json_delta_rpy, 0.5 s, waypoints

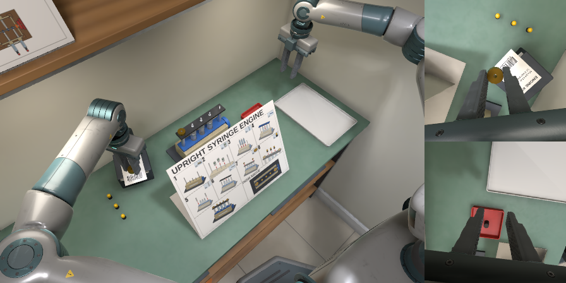R 719 -324 220, 0 0 -100, -98 -18 0, 38. L 636 339 190, 0 1 -100, 75 66 1, 26. Base. Camera 138 333 977, 49 -27 -83, -49 -87 0

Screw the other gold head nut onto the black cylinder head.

{"right": {"position": {"x": 0.3, "y": -0.7, "z": -0.5}, "rotation": {"roll": 0.1, "pitch": 0.0, "yaw": 0.0}}, "left": {"position": {"x": 47.5, "y": -199.8, "z": 39.2}, "rotation": {"roll": -0.1, "pitch": 0.0, "yaw": 32.2}, "grip": 0.13}, "base": {"forward": 0.1, "left": -0.1, "turn_left": 0.0}}
